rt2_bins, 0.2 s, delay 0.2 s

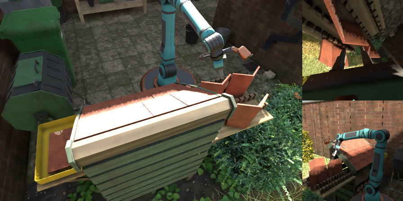R 281 447 958, -28 37 -88, -91 -39 12, 42. Base. Camera 1204 502 1630, -57 -34 -75, -51 86 0

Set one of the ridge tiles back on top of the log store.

0 119 135 124 121 114 162 157 128 128 128
